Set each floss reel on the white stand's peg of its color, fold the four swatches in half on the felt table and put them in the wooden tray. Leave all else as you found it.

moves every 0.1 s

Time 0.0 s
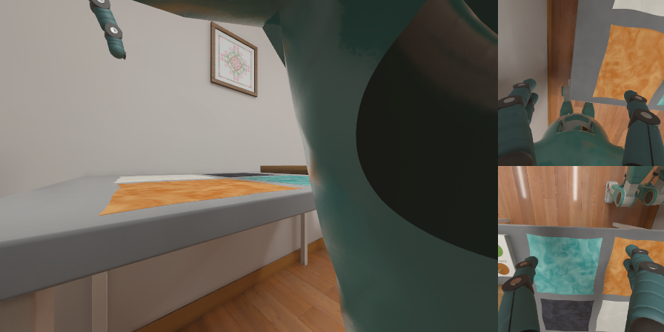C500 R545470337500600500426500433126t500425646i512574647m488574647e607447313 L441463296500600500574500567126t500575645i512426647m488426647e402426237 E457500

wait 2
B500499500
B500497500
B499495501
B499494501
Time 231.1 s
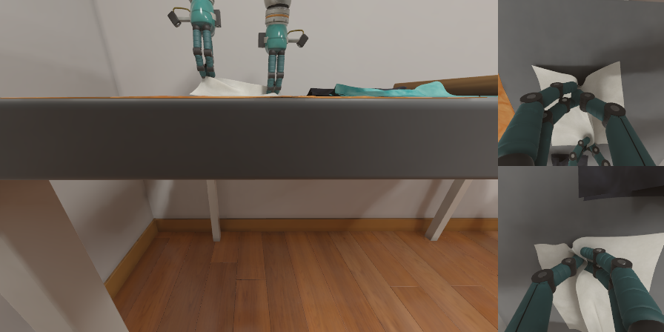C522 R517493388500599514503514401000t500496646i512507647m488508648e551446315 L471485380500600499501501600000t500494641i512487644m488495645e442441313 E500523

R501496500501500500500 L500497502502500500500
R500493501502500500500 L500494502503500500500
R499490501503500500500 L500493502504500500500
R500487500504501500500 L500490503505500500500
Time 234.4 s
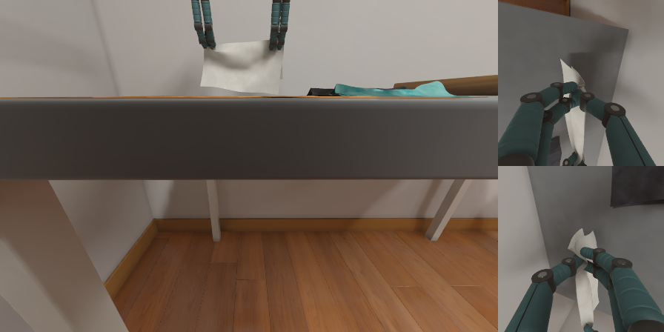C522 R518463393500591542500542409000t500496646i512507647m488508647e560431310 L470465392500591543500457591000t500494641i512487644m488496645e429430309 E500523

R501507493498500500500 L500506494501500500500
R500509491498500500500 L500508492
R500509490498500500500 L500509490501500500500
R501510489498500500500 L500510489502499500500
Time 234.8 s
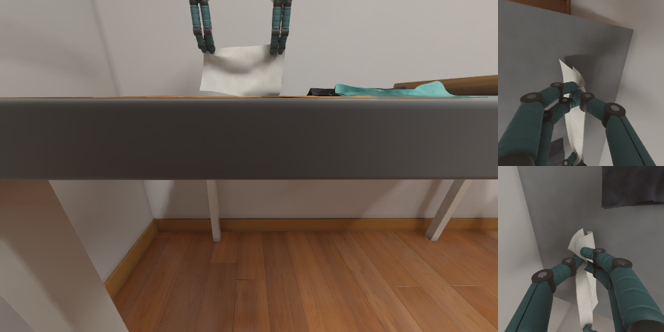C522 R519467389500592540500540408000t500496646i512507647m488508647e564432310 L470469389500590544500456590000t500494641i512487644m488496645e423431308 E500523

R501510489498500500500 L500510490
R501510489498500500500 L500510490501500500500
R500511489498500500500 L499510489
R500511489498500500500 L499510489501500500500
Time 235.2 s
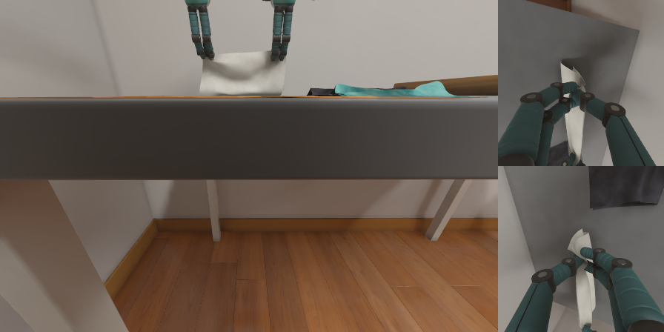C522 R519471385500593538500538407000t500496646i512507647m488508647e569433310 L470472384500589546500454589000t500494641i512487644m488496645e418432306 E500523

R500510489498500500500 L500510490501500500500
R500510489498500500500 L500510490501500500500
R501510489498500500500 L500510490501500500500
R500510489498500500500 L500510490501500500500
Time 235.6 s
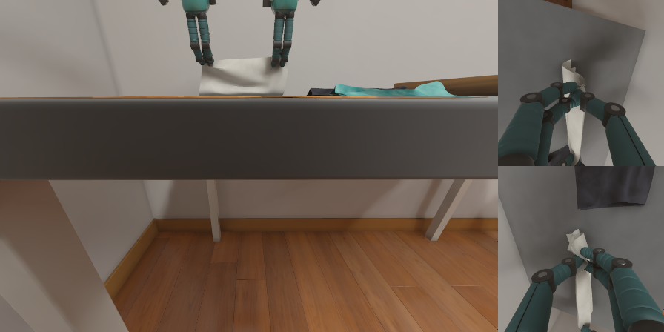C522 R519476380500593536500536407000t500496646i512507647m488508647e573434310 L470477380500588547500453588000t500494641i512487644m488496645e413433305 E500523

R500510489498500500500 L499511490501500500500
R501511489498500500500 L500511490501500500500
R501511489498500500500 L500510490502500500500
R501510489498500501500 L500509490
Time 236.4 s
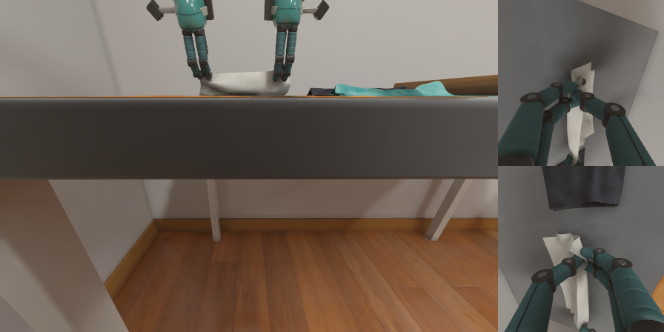C522 R519486370500595530500530405000t500496646i512507647m488508647e579437309 L471486370500586551500449586000t500495641i512487644m488496645e407434303 E500523

R501510490498500500500 L500510491501500500500
R500509492498500500500 L499510492501500500500
R500508493 L499509493501500500500
R500506494499500500500 L500506495
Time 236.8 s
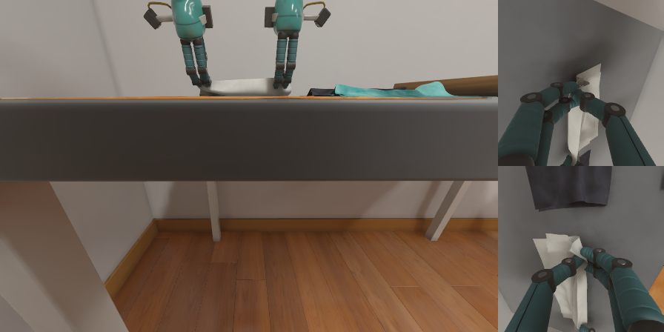C522 R519490366500596528500528404000t500496646i512507647m488508647e581438309 L470491367500585553500447585000t500495641i512487644m488496645e404436302 E500523

R501505496 L500504497
hold
hold
hold
R500499498t500518489i500486493m500484492 L500499498t500491494i500506497m500510495
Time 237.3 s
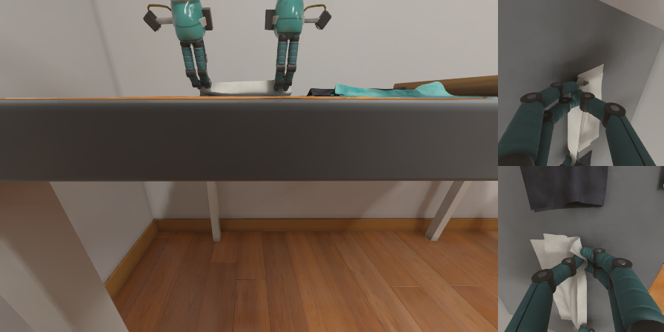C522 R519491366500596528500528404000t500496646i512507647m488508647e582438309 L470491367500585552500448585000t500495641i512487644m488496645e404436302 E500523

R500499497t500503495i500499497m500498496 L500499497t500507500i500499500m500498499
R500499496t500484500i500514500m500513499 L500499496t500521503i500490502m500483501
R500499496t500478501i500519501m500518500 L500499496501500500500t500526504i500486503m500479502
R500498496t500478501i500518501m500518501 L500498496t500526505m500479503
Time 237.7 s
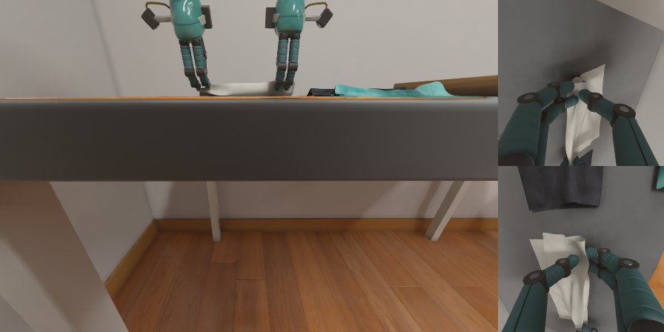C522 R519490364500596528500528404016t500484645i512517646m488517646e583438309 L470491365500585553500447585012t500511644i512480646m488484645e403436301 E500523

R500498497t500489500i500509500m500510500 L500499497t500517502m500489501
R499499497m500504500 L500499497
R499500496 L500499496t500504500m500499500
R500499496 L501499496
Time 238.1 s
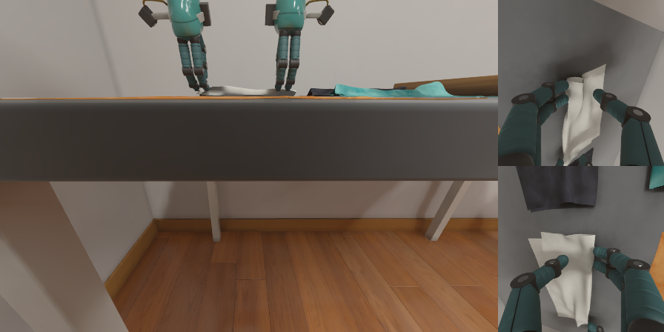C522 R519490363500596528500528404036t500473645i512526646m488526646e583438309 L470490363500585553500447585036t500527646i512474646m488474646e403436301 E500523

R501498497 L501498497499500500500
R500497497499500500500 L500497498497500500500
R500495498498500500500 L500495498495500500500
R500492498497500500500 L500492498491500501500
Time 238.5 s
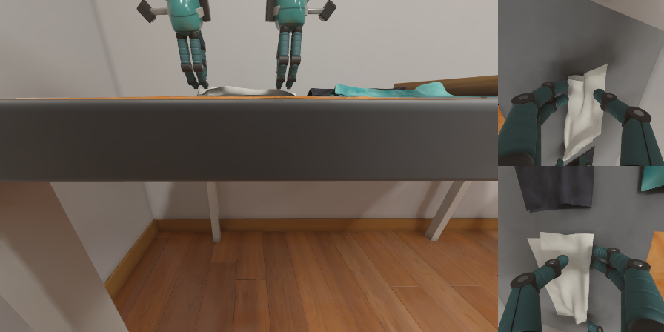C522 R519488362500596527500527404037t500473645i512526646m488526646e583437308 L470489362500587550500450587036t500527645i512474646m488474646e403435301 E500523

R500489498496500500500e495492499 L500489498488500500500
R500486498495500500500 L500486499485500500500
R499484499494500500500 L500483500483500500500
R499485501495500500500 L501484501484500500500
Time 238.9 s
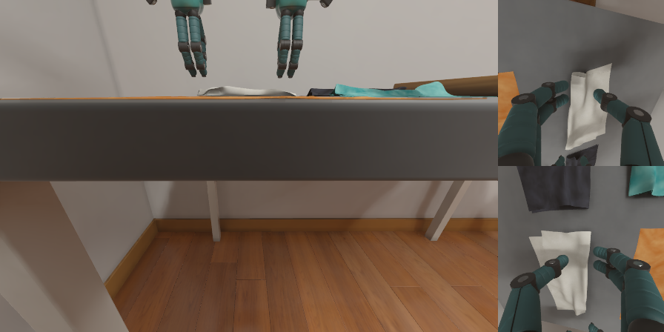C522 R519483361500598521500521402037t500473645i512526646m488526646e581434308 L470484362500594533500467594036t500527645i512474646m488474646e408433303 E500523

R500488502496500500500 L501488502487500500500
R500491501496500500500 L500491501490500500500
R500494501 L500494501493500500500
R500496500499500500500 L500497501
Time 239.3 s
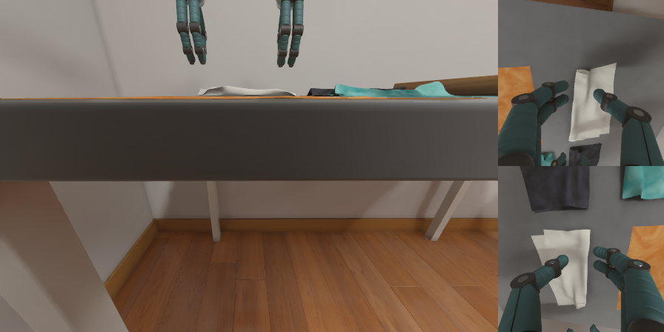C522 R519479361500599514500514401037t500473645i512526646m488526646e578433308 L470479362500599515500485599036t500527645i512474646m488474646e414432305 E500523

hold
R500500500
L500500500
hold
hold
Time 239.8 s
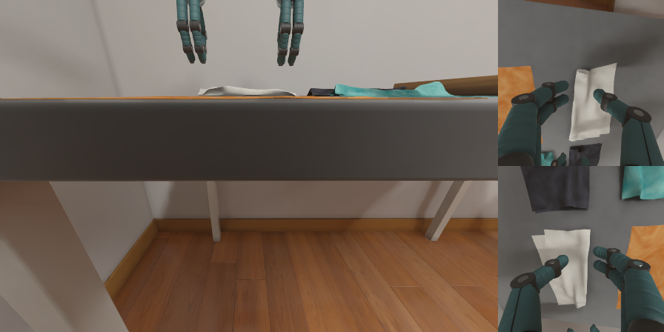C522 R519478361500599514500514401037t500473645i512526646m488526646e578433308 L471479362500599514499486599036t500527645i512474646m488474646e415432305 E500523

R500501502t500508500i500492500m500492500 L500501503499501500500t500492500i500508500m500508500
R500502505499501500500t500512500i500488500m500488500 L501501506t500488500i500512500m500512500
R501503508498501500500t500512500i500489500m500488500 L502503510498501500500t500488500i500512500m500511500
R501504511497501500500t500505499i500496499m500496499 L502504514497501500500t500495499i500504499m500504499
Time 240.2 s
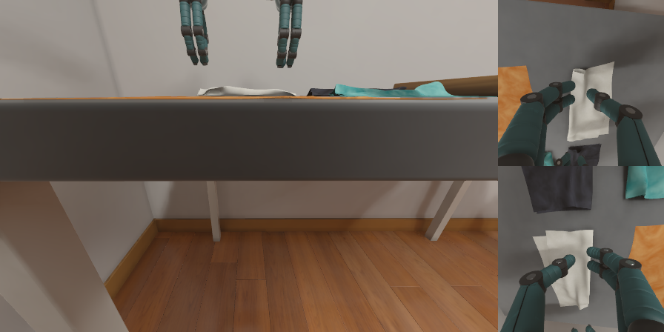C522 R519479363500599512499512401014t500484645i512515647m488515647e576434309 L471479365500599512501488599014t500516645i512485647m488485647e417433306 E500523

R501505514497501500500t500502500i500497500m500497500 L503505517497501500500t500498500i500502500m500503500
R501507516496502500500t500505498i500496499m500496499 L503505520496501500500t500494498i500504499m500504499
R501510515496502500500t500513495i500490497m500490497 L503508521496502500500t500487495i500510497m500510497
R501513513496502500500t500501500i500499500m500499500 L503511519496502501500t500498500i500501500m500501500
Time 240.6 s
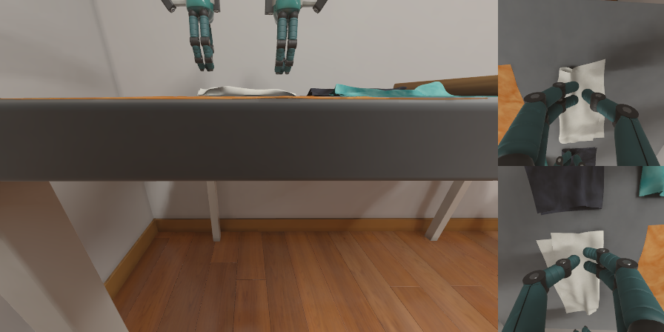C522 R520483370500600505497505400000t500492642i512509645m488509645e570436312 L472482373500600505503495600000t500507642i512491645m488491645e427436310 E500523

R501515509496502500500t500505499i500495499m500495499 L503515514496502501500t500505502i500498501
R500517506497502500500t500493503i500504502m500504502 L502519510497502500500t500507503m500496502
R500516503498501500500t500495502 L501520506498501500500
R500515501498501500500 L500519502498501500500
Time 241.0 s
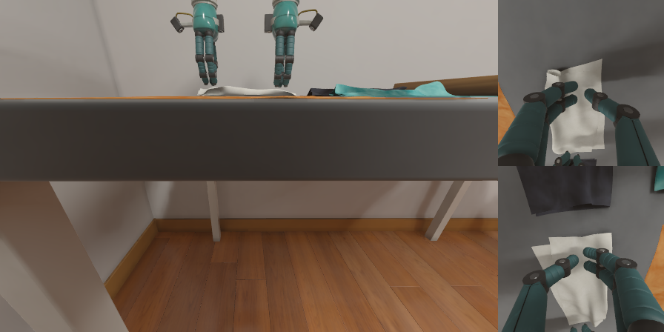C522 R520490372500600501494501400008t500487645i512512646m488512646e566441313 L473490377500600500505500600009t500514645i512487646m488487647e435441313 E500523

R500513500 L500515500
R500510500 L500512500
R500506499 L500508500
R500504499 L500505500
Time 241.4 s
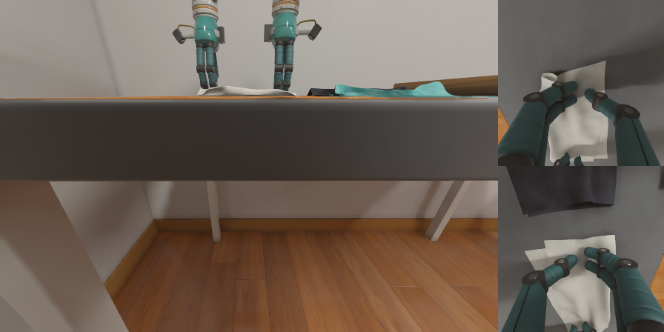C522 R520493372500600500494500400010t500486645i512513647m488513647e566443314 L473495377500600500506500600009t500514645i512487646m488487647e434444314 E500523

R500502500 L500502500
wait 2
L500500500
hold
R500501500
L500501500
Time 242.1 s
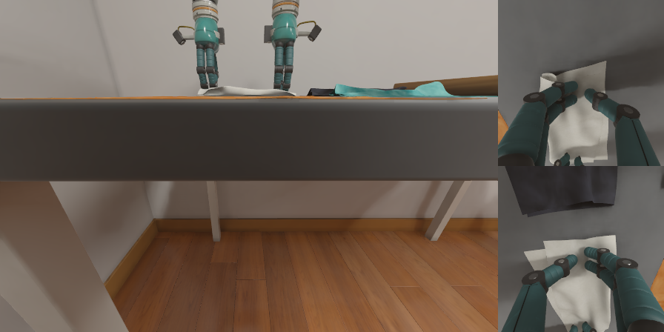C522 R520494372500600500494500400010t500486645i512513647m488513647e566443314 L473495377500600500506500600009t500514645i512487646m488487647e434444314 E500523

R500502500
L500502500
R500502500
hold
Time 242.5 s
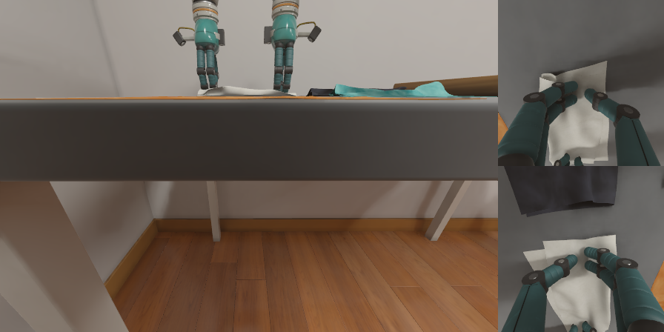C522 R520494372500600500494500400010t500486645i512513646m488513646e567443314 L473496377500600500506500600009t500514645i512487646m488487647e434444314 E500523

L500501501
hold
Ri500501500m500501500 L500502500
hold
Rt500499501
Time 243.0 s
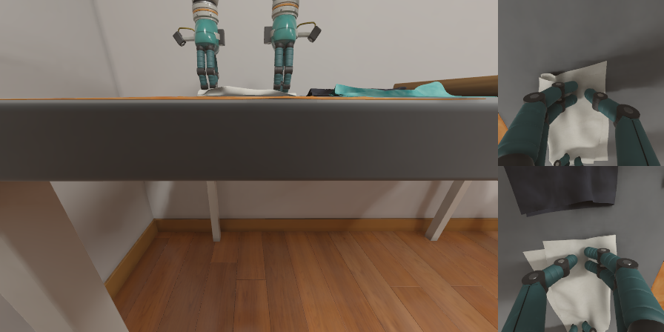C522 R520494372500600500494500400010t500486645i512513646m488513646e567444314 L473496377500600500506500600009t500514645i512487646m488487647e434444314 E500523

hold
R500502501 Lm500499500
R500502503500499500500 L499501501500499500500
R499502505500498500500 L498501502500498500500
R498502506500497500500 L498501502500497500500
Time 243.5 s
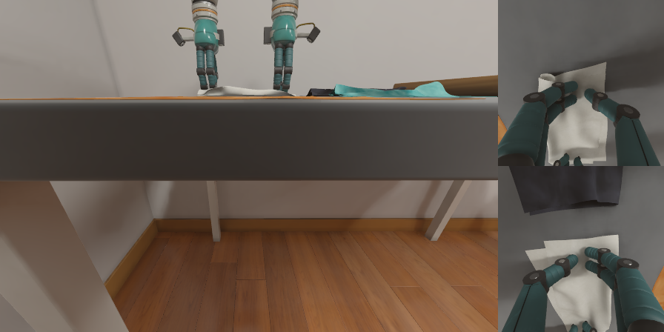C522 R520494373500600500496500400010t500487645i512513646m488513646e566444314 L472496377500600500504500600010t500514645i512487646m488487646e434444314 E500523

R498502506500497499500 L498502502500497500500t500501500
R499501506500497499500i500499500 L498502502500497500500
R499502506500497500500t500497501m500499500 L498501502t500502501
R499502506500497500500 L498501502500498500500
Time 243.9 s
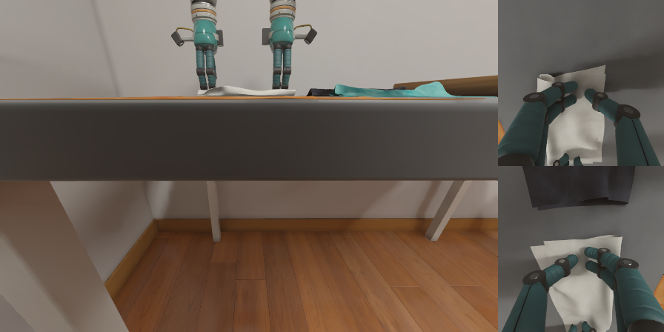C522 R519494375500600500500500400009t500487645i512513646m488513646e562444315 L472496378500600500501500600010t500514645i512487646m488487646e434445314 E500523

R499502506500497500500 L498502502500497500500
R498501507t500497501 L498502503500497500500
R498502507500498500500t500497501 L498502503499497501500
R499502506500497500500t500497501 L498501502499497501500
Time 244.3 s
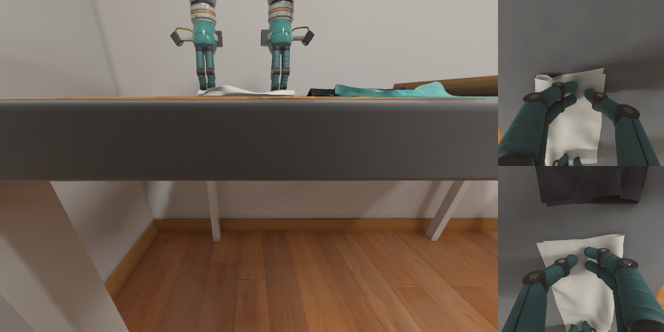C522 R518494377500600500503500400010t500486645i512513646m488513646e558445315 L471496379500600500496500600010t500514645i512487646m488487646e435445314 E500523

R499501506500497500500 L498502502500497500500
R498502506500497500500 Lt500502501
R498502506500497499500t500497501 L498501502500498500500
hold
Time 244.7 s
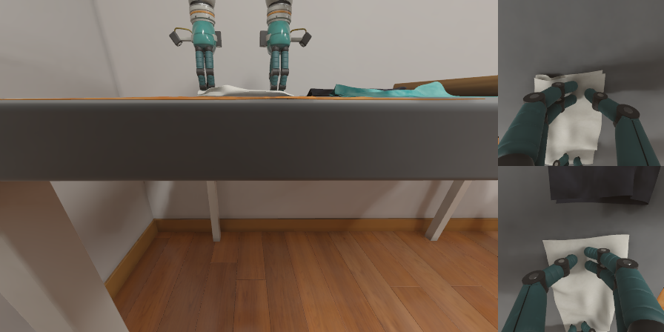C522 R518494380501600500508500400010t500486645i512513646m488513646e554446315 L470496379500600500492500600010t500514645i512487646m488487646e435445314 E500523

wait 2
Lt500502501
hold
R500499501t500487500i500509500m500510500 L500499501t500512501i500491500m500492500
R500495501t500476500i500517500m500521500 L500495501t500523500i500483500m500483500
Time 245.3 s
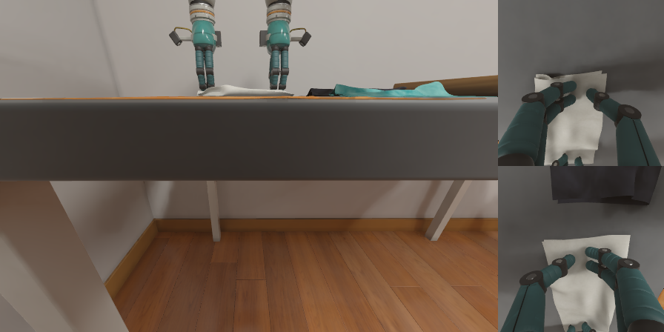C522 R518494380501600500508500400015t500483646i512514646m488514646e553446315 L470496380500600500492500600014t500516646i512485646m488485647e435445314 E500523

R500489500t500470499i500524500m500526500 L500489500t500533498i500476500m500477500
R500482500t500481499i500522500m500521500 L500482499t500522498i500478500m500478500
R500477499t500492500 L500477498t500509499m500486500
R500473496 L500473497t500500501
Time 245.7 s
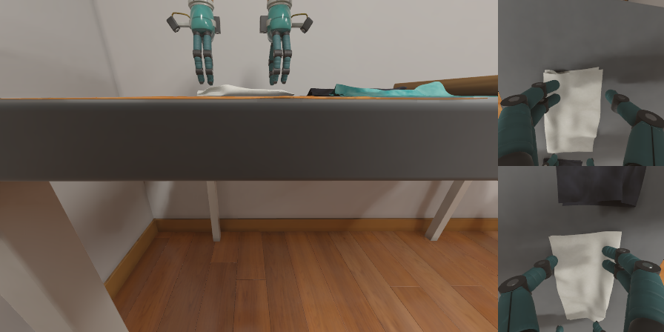C522 R518486380501600500508500400068t500456645i512540647m488541647e550443314 L470487379500600500492500600068t500545645i512460646m488460647e437442313 E500523

R500475489t500501500 L500474491t500498501
R501481480 L501480481
R502488473499501500500 L500486474
R502493467 L500492467500501500500
